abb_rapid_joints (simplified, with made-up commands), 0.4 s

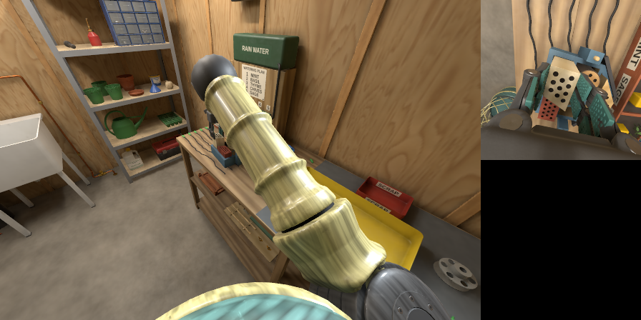R joints 115 -1 -26 57 26 -64 156, 969 -397 151, 0 0 -100, 1 -100 0, 45. Torso joints 684. Base. Head -31 39. Camera 124 -45 684, 66 -40 -63, -52 -85 0
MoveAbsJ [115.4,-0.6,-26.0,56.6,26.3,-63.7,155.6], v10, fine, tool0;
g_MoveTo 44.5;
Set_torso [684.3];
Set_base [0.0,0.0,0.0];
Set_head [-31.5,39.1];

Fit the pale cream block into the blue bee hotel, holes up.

MoveAbsJ [113.5,-0.4,-25.6,56.7,26.7,-61.7,155.4], v100, fine, tool0;
g_MoveTo 39.7;
Set_base [0.1,0.0,0.0];
